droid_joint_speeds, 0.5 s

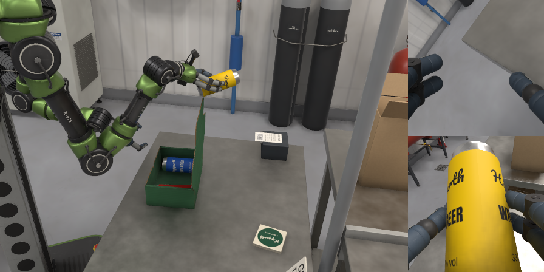R joints -5 11 133 29 -74 87, 638 -155 410, 92 -14 -37, -15 -99 0, 49, tips 0 -32 145, 12 34 147, -12 34 146. L joints -44 -24 116 -27 -61 117, 411 134 70, 70 54 -46, 16 -75 -64, 64, tips 0 41 145, 12 -40 147, -12 -40 146. Torso joints 640. Base. Camera 139 -1289 943, 32 79 -52, 93 -36 1

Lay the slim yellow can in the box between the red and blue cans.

[-0.64, -0.90, 0.27, -0.74, 0.96, 0.33, 0.72, 0.000, 0.000, 0.000, 0.000, 0.000, 0.000, 0.000, 0.000, 0.000, 0.01, 0.01, -0.01, 0.01, 0.00, -0.01, 0.49, 0.000, 0.000, 0.000, 0.000, 0.000, 0.000, 0.000, 0.000, 0.000, 0.000, 0.000, 0.000, 0.000]
